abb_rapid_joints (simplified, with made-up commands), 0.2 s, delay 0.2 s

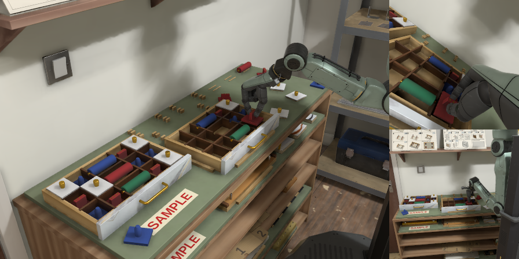R joints -1 -13 128 -17 -80 25, 475 -36 109, 2 -1 -100, 90 -44 2, 0, tips 19 41 148, 22 67 151, 8 54 76, -13 52 68. Torso joints 768. Base. Camera 392 1222 777, 20 -84 -51, -97 -23 -1
MoveAbsJ [-0.7,-12.7,127.6,-16.6,-80.5,24.6], v10, fine, tool0;
g_MoveTo 0.3;
Set_thumb [19.2,41.1,148.5];
Set_index [22.1,67.2,150.5];
Set_middle [8.0,53.9,76.2];
Set_ring [-13.3,52.0,67.5];
Set_torso [768.1];
Set_base [0.0,0.0,0.0];

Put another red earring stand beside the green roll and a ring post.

MoveAbsJ [-0.9,-13.0,127.4,-16.9,-79.6,25.5], v10, fine, tool0;
g_MoveTo 0.0;
Set_thumb [22.2,49.1,146.5];
Set_index [23.4,58.4,147.6];
Set_middle [8.0,53.1,76.7];
Set_ring [-13.3,52.1,67.6];
Set_base [0.1,0.0,0.0];
